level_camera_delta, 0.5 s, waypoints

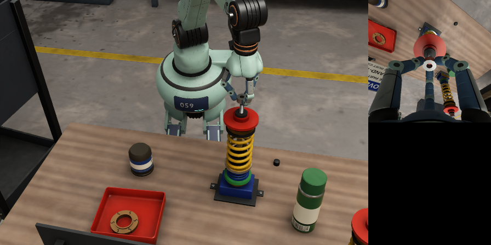R 131 698 913, 0 100 1, 97 0 -26, 23, tips 0 -20 146, 17 10 146, -16 9 146. Base. Camera 1097, -3 65 76, 100 4 0

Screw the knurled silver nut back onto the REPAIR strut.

R501510501500500500485t500514493i482490490m519489489 B500500500
